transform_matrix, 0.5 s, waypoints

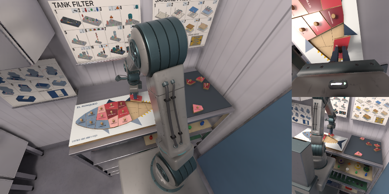R 488 50 92, 0 0 -100, 97 -24 0, 11. Base. Head -17 49. Camera -2 127 641, 63 -19 -75, -29 -96 0
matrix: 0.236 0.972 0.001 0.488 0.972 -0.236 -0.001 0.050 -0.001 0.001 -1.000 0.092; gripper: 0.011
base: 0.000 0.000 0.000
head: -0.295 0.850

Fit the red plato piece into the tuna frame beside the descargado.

matrix: 0.037 0.999 0.000 0.487 0.999 -0.037 -0.004 0.078 -0.004 0.000 -1.000 0.067; gripper: 0.000
